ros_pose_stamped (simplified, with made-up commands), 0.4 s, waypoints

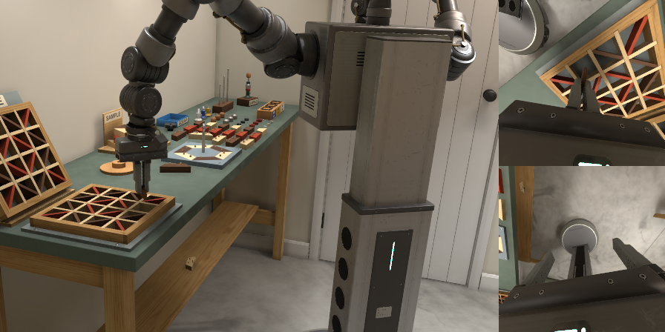R 364 -119 303, 0 0 -100, 0 -100 0, 110. L -85 635 76, 0 0 -100, -22 98 0, 6. Base. Camera -1249 700 505, 92 -26 -30, -25 -97 5
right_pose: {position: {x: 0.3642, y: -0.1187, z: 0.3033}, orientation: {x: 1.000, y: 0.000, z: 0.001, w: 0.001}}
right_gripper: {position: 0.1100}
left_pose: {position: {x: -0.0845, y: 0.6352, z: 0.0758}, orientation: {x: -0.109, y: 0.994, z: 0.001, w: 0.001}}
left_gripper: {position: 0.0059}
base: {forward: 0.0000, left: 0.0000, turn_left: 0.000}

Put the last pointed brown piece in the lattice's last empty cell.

right_pose: {position: {x: 0.3658, y: -0.1203, z: 0.3025}, orientation: {x: 1.000, y: 0.000, z: 0.000, w: 0.000}}
left_pose: {position: {x: -0.0798, y: 0.6349, z: 0.0761}, orientation: {x: -0.106, y: 0.994, z: 0.001, w: 0.001}}
left_gripper: {position: 0.0000}
base: {forward: -0.0092, left: -0.0002, turn_left: 0.038}
